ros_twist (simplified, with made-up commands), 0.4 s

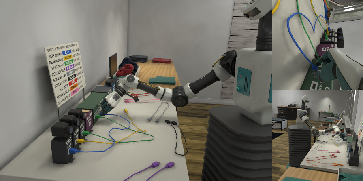R 674 -360 850, 65 -16 -75, 27 96 2, 1, tips 14 35 124, 17 56 126, 6 45 62, -10 43 55, -22 42 51. Base. Camera 675 781 1325, -15 -95 -28, -99 15 2

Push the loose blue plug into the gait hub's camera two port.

twist: {linear: {x: 0.000, y: 0.000, z: 0.000}, angular: {x: 0.00, y: 0.00, z: 0.00}}
gripper: {position: 0.000}
thumb: {thumb_x: 0.003, thumb_y: 0.002, thumb_z: -0.001}
index: {index_x: 0.000, index_y: 0.000, index_z: 0.000}
middle: {middle_x: 0.000, middle_y: 0.000, middle_z: 0.000}
ring: {ring_x: 0.000, ring_y: 0.000, ring_z: 0.000}
little: {little_x: 0.000, little_y: 0.000, little_z: 0.000}
cmd_vel: {linear: {x: 0.000, y: 0.000}, angular: {z: 0.000}}
